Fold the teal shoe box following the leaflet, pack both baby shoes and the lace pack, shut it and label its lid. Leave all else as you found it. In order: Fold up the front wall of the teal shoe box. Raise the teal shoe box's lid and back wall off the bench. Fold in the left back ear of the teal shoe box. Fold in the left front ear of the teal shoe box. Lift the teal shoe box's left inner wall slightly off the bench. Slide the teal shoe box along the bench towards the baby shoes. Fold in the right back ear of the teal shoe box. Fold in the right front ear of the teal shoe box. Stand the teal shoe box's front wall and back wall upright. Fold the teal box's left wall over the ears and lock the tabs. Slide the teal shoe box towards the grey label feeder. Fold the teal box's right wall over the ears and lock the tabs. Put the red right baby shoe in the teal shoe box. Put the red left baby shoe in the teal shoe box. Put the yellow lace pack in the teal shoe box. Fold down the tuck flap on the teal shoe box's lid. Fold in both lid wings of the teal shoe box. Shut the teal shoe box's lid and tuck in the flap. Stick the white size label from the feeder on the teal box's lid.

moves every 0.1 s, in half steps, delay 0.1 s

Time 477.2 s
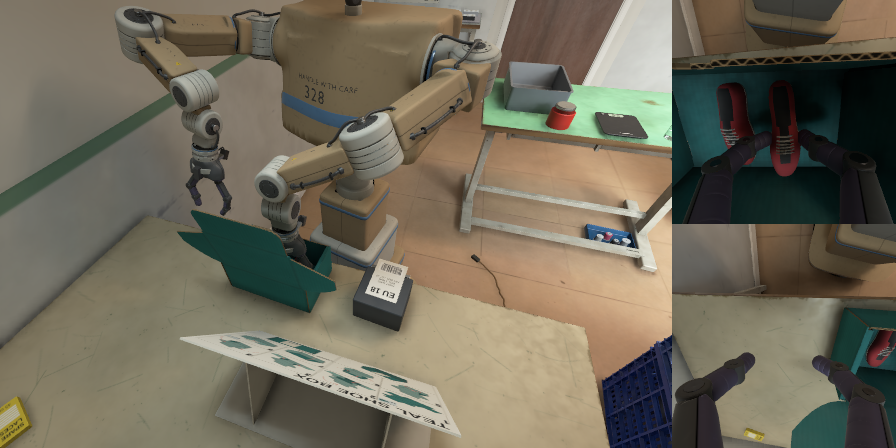C544 R409639418481597488592514463061t500461646i500538647e390545457 L464670383497600502593503463024t500522645i500481646e513572377

L504514501
hold
hold
hold
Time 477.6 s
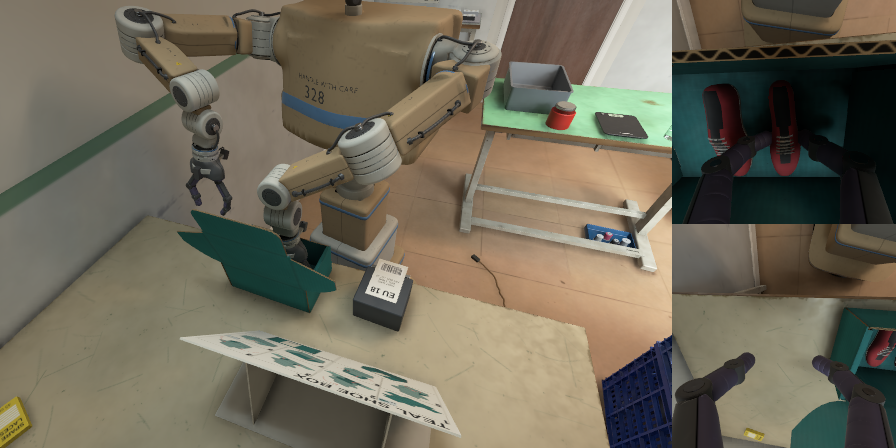C544 R409639418481597489592514463061t500461646i500538647e390545457 L464674383497600501593504463024t500522645i500481646e512575378

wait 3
L504498499
L507498496
hold
hold
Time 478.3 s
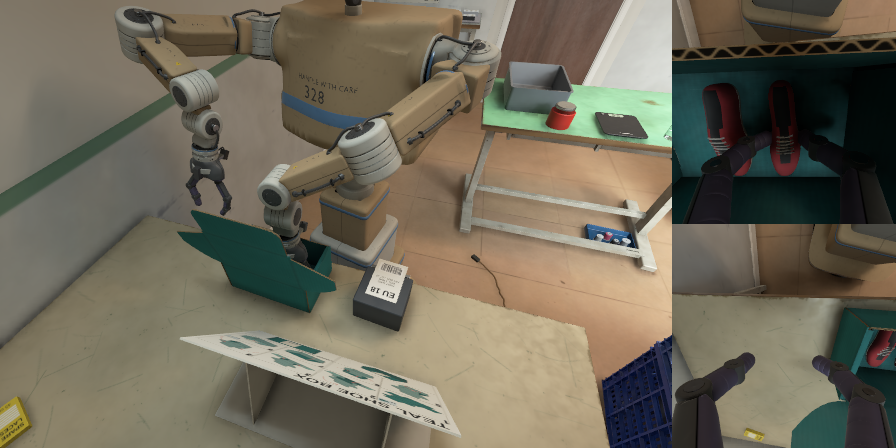C544 R409639418481597488592514463061t500461646i500538647e390545457 L464674383497600501593504463024t500522645i500481646e512575378

hold
L504498501t500493498i500510497
Lt500498499i500503499
Lt500501500i500499500
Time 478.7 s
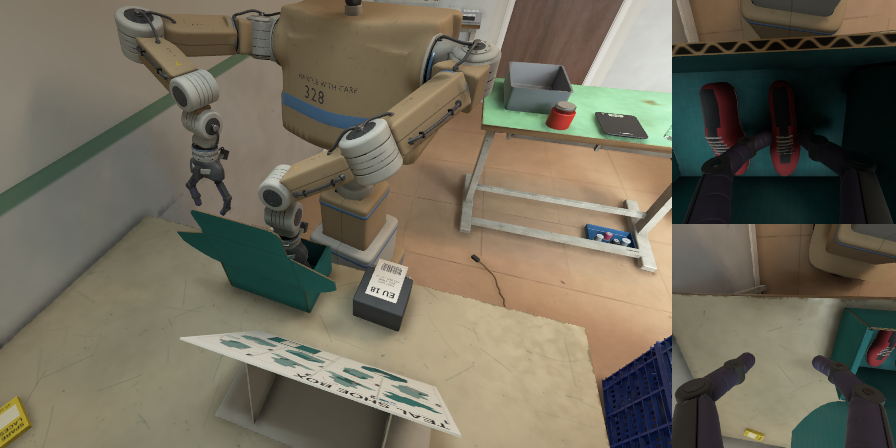C544 R409639418481597488592514463061t500461646i500538647e390545457 L465674383497600501593504463024t500522645i500481646e513575378

Lt500504500i500497500
Lt500506500i500494500
Lt500508501i500492500
Lt500504501
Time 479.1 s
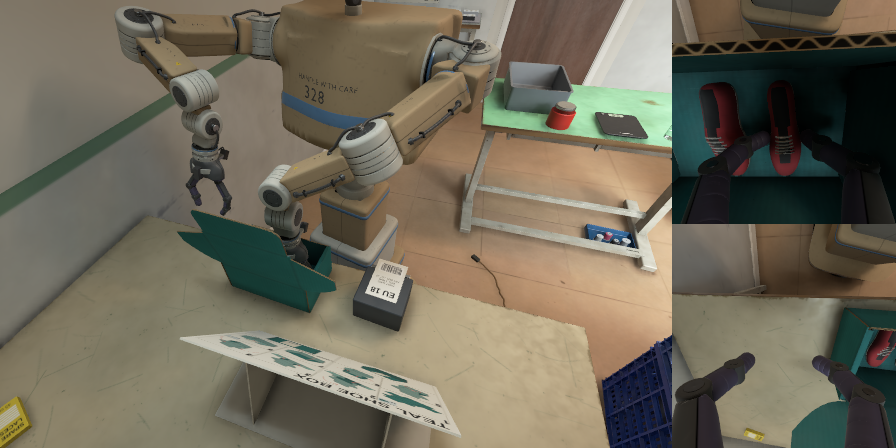C544 R409639418481597488592514463061t500461646i500538647e390545457 L465675383497600501593504463033t500526645i500476646e513575378

Li500496500
hold
hold
R468480497511470505500t500493500i500507500 L502484501
R429462494523440513500t500481500i500519500 L504466501e498474493
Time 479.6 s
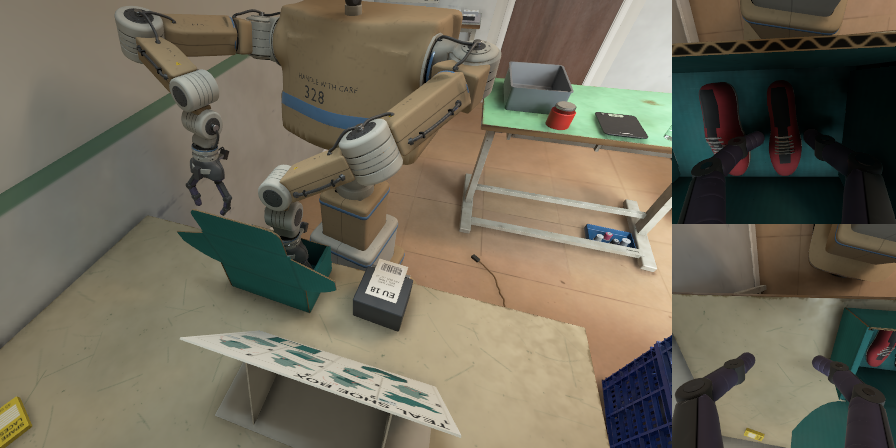C544 R409639418481597488592514463061t500461646i500538647e390545457 L465675383497600501593504463042t500529646i500471646e513575378

R410450493529424515500t500481500i500520500e501456517 L504428501e503448482
R412450493529424515500e512448510 L507396504e509430478
R411450491529422515500e515452504 L513374504e518418474
R411450491528420517500 L526374505
